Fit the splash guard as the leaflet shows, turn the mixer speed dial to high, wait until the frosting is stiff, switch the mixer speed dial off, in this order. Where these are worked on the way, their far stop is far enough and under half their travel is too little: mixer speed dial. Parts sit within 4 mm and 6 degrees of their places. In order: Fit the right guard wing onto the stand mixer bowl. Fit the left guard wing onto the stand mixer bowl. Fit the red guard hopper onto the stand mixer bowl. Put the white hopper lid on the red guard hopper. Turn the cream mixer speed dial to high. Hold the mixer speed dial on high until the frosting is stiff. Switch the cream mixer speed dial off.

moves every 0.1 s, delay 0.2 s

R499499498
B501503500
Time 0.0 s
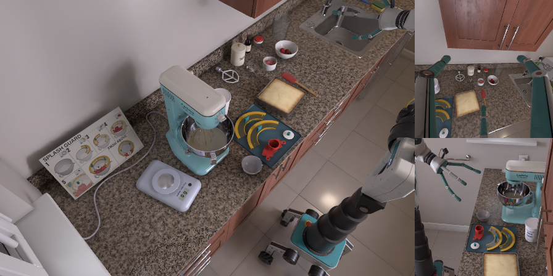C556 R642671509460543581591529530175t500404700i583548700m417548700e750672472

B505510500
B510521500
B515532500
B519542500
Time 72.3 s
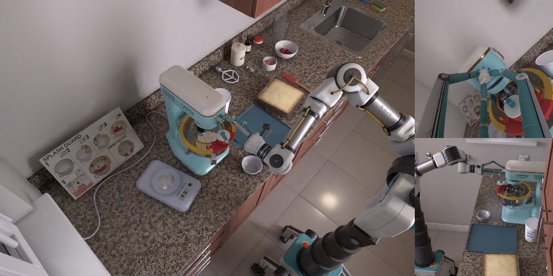C556 R511733427429499570515597517024t500482699i518508699m485508699e613675423

hold
hold
hold
Rt501522492m518483491
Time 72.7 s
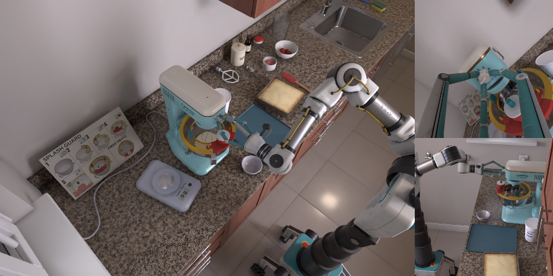C556 R511733427429499570515597517024t500482699i518508699m485508699e613675423

hold
hold
hold
hold
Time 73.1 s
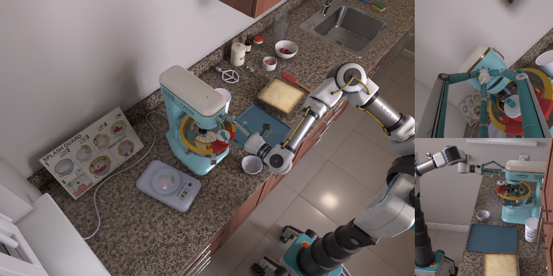C556 R511733427429499570515597517024t500482699i518508699m485508699e613675423

hold
R502500499500500500500
hold
hold
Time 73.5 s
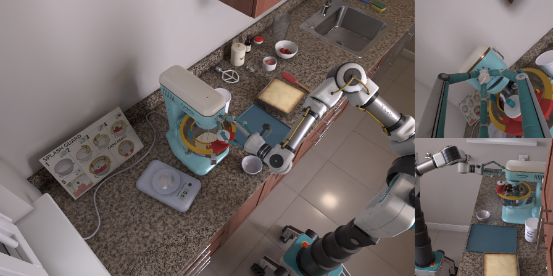C556 R511733427429499570515597517024t500482699i518508699m485508699e613675423

hold
hold
hold
hold
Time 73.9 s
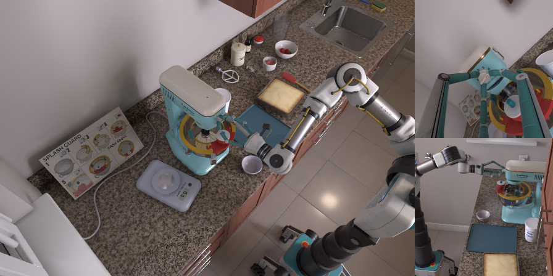C556 R511733427429499570515597517024t500482699i518508699m485508699e613675423

hold
hold
Rt501522492i476485490m517483492
hold
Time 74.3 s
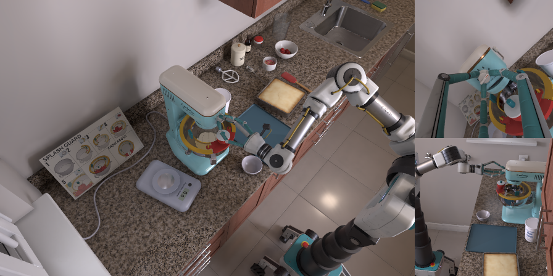C556 R511733427429499570515597517024t500482699i518508699m485508699e613675423

hold
hold
hold
hold
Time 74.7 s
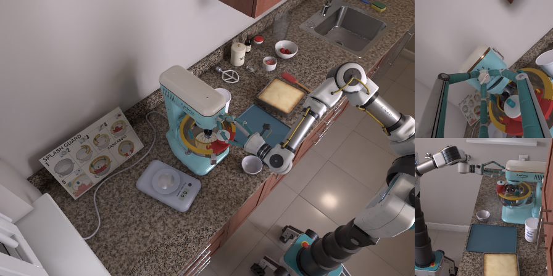C556 R511733427429499570515597517024t500482699i518508699m485508699e613675423

hold
hold
Rt501522492
Rt501522492m516483492
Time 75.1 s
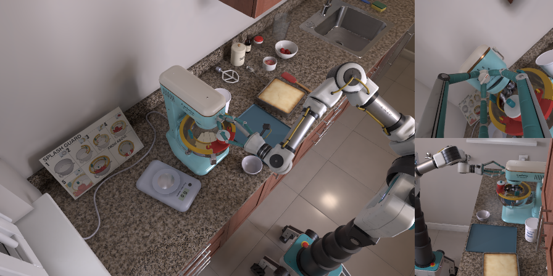C556 R511733427429499570515597517024t500482699i518508699m485508699e613675423

Rt501522492
Rt501522492
Rt501522492
Rt501522492
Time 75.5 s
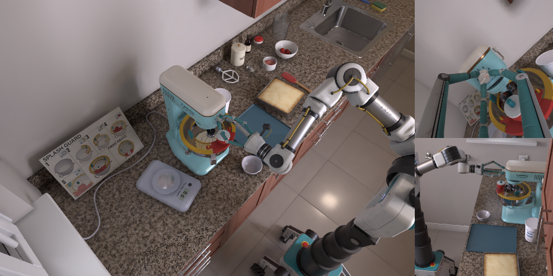C556 R511733427429499570515597517024t500482699i518508699m484508699e613675423

Rt501522492
Rt501522492
Rt501522492
Rt501522492m516483493
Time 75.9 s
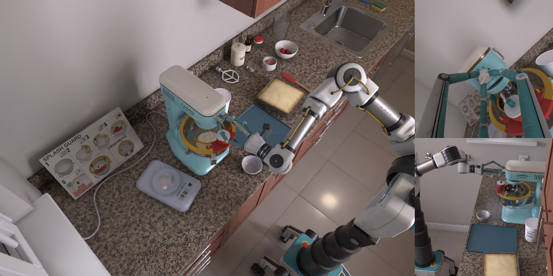C556 R511733427429499570515597517024t500482699i518508699m484508699e613675423

Rt501522492
Rt501522492
Rt501522492
Rt501522492
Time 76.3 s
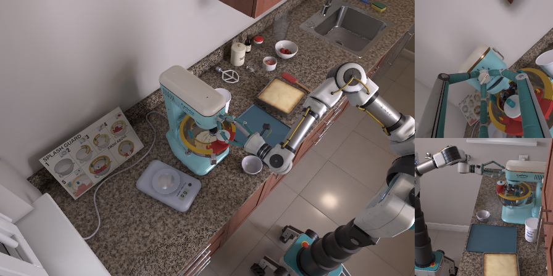C556 R511733427429499570515597517024t500482699i518508699m484508699e613675423

Rt501522492
Rt501522492m515483493
Rt501522492
Rt501522492
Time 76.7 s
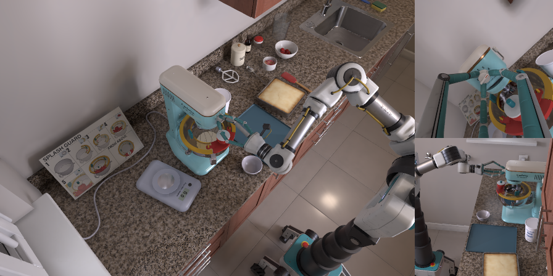C556 R511733427429499570515597517024t500482699i518508699m484508699e613675423

Rt501522492
Rt501522492
Rt501522492
Rt501522492
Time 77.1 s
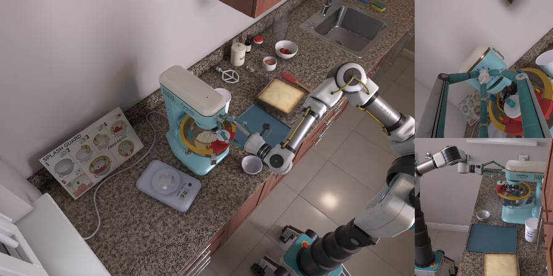C556 R512733427429499570515597517024t500482699i518508699m484507699e613675423

Rt501522492
Rt502522492
Rt502522492m515484493
Rt502522492
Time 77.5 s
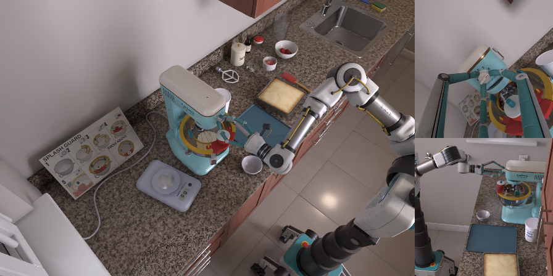C556 R512733427429499570515597517024t500482699i518508699m484507699e613675423

Rt502522492
Rt502522492
Rt502522492
Rt502522492
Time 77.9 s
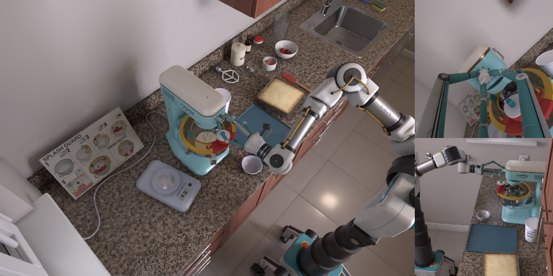C556 R512733427429499570515597517024t500482699i518508699m484507699e613675423

Rt502522492
Rt502522492
Rt502522492
Rt502522492i476484489
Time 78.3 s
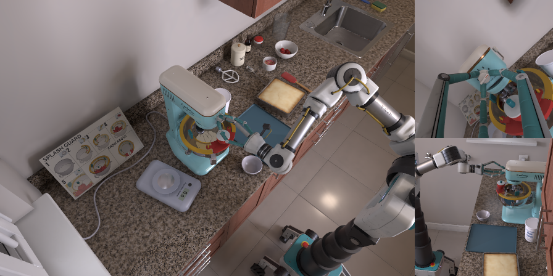C556 R512733427429499570515597517024t500482699i518508699m484507699e613675423

Rt502522492
Rt502522492
Rt502522492
Rt502522492
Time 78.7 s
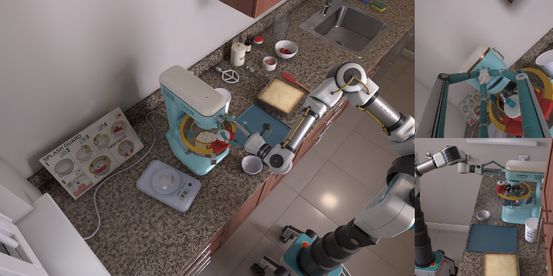C556 R512733427429499570515597517024t500482699i518508699m484507699e613675423

Rt502522492
Rt502522492
Rt502522492
Rt502522492
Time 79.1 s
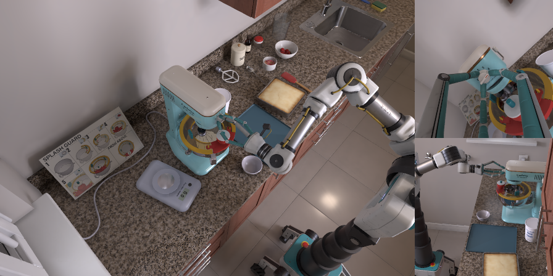C556 R512733427429499570515597517024t500482699i518508699m484507699e613675423

Rt502522492
Rt502522492
Rt502522492
Rt502522492
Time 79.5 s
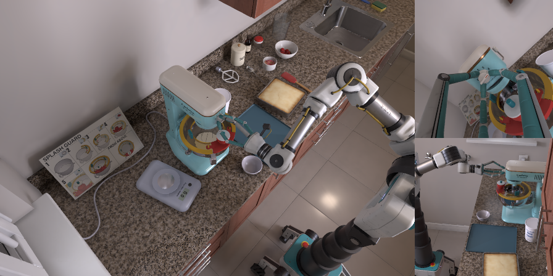C556 R512733427429499570515597517024t500482699i518508699m484507699e613675423

Rt501522492
Rt501522492
Rt501522492
Rt501522492
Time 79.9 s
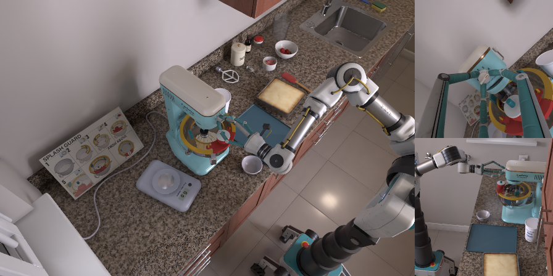C556 R512733427429499570515597517024t500482699i518508699m484507699e613675423

Rt501522492
Rt501522492m514485493
Rt501522492
Rt501522492
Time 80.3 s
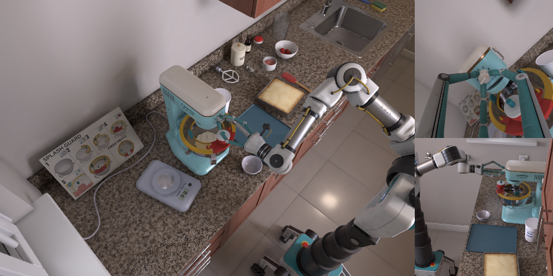C556 R512733427429499570515597517024t500482699i518508699m484507699e613675423

Rt501522492
Rt501522492
Rt501522492
Rt501522492i477484490
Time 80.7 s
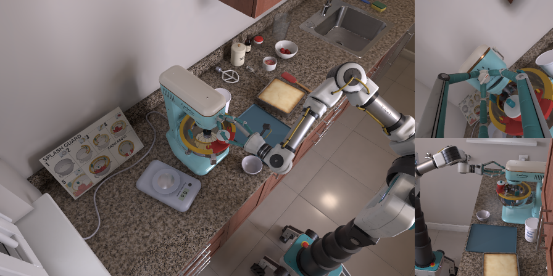C556 R512733427429499570515597517024t500482699i518508699m484507699e613675423

Rt501522492
Rt501522492
Rt501522492
Rt501522492
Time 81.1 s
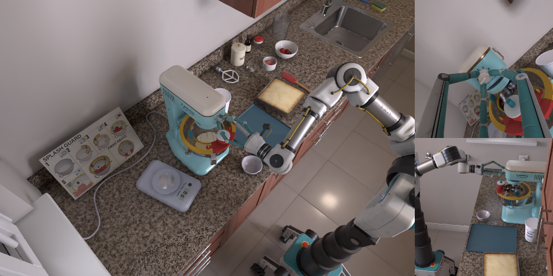C556 R512733427429499570515597517024t500482699i518508699m484507699e613675423

Rt501522492
Rt501522492
Rt501522492
Rt501522492
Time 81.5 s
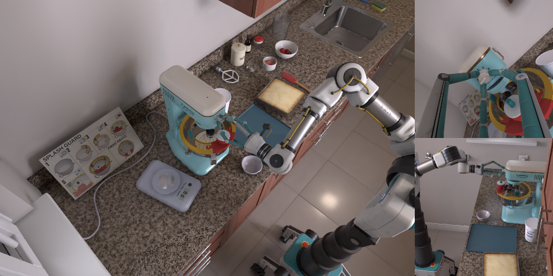C556 R512733427429499570515597517024t500482699i518508699m484507699e613675423

Rt501522492
Rt501522492
Rt501522492
Rt501522492i477483490
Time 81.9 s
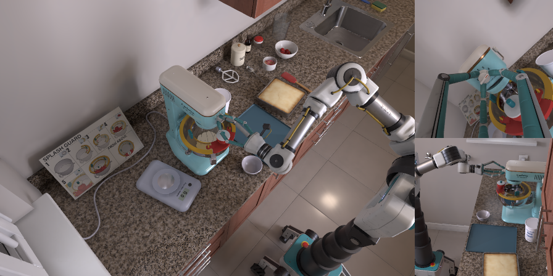C556 R512733427429499570515597517024t500482699i518508699m484507699e613675423

Rt501522492
Rt501522492
Rt501522492
Rt501522492
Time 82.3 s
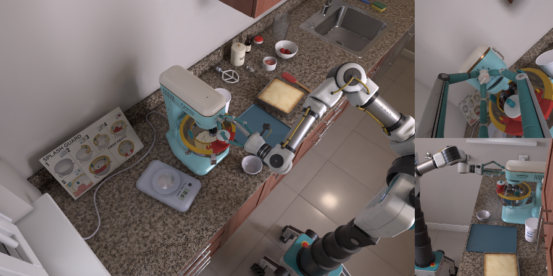C556 R512733427429499570515597517024t500482699i518508699m484507699e613675423

Rt501522492
Rt501522492
Rt501522492
Rt501522492
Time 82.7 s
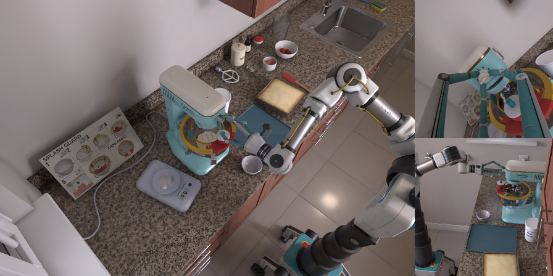C556 R512733427429499570515597517024t500482699i518508699m484507699e613675423

Rt501522492
Rt501522492
Rt501522492
Rt501522492
